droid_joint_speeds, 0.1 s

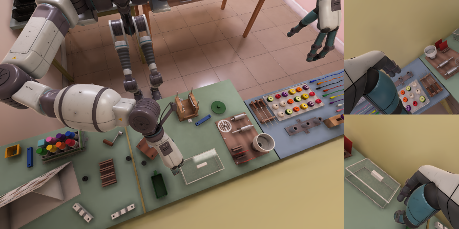R joints 122 27 -89 93 57 -68 58, 855 41 127, 0 1 -100, 97 25 0, 23, tips 21 36 153, 30 79 155, 6 80 154. L joints 99 100 -46 103 94 -69 6, 599 659 325, 0 0 -100, -100 0 0, 119, tips 22 14 152, 30 -130 154, 6 -130 154. Torso joints 294. Base. Camera 957 14 767, -41 12 -91, 27 96 0

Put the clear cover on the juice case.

[0.00, -0.52, -0.02, -0.55, -0.12, -0.10, 0.27, 0.81, 0.000, 0.000, 0.000, 0.000, 0.000, 0.000, 0.000, 0.000, 0.000, 0.01, 0.00, 0.01, 0.01, 0.00, -0.01, 0.01, 0.00, 0.000, 0.000, 0.000, 0.000, 0.000, 0.000, 0.000, 0.000, 0.000, -0.004, 0.000, 0.000, 0.00]
